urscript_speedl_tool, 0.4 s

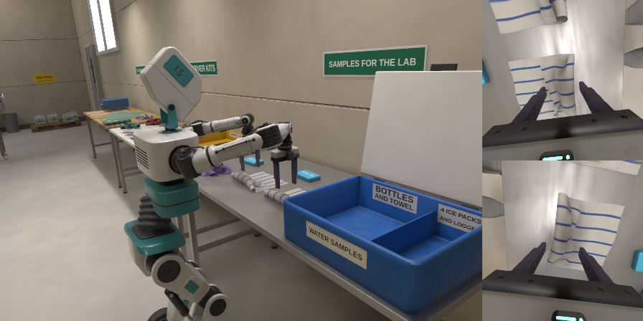R 171 572 1529, 0 100 0, 86 0 51, 85. L 13 568 1815, 1 100 0, -86 1 -50, 85. Base. Camera 687, -2 28 96, 100 7 0

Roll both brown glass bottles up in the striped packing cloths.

speedl(in_tool([0.076, -0.022, 0.004, 0.00, -0.01, 0.02]), a=5) # right
rq_move(86) # right
speedl(in_tool([-0.142, 0.012, 0.010, -0.01, 0.01, 0.02]), a=5) # left
rq_move(86) # left
set_base([0.000, 0.000, 0.000])
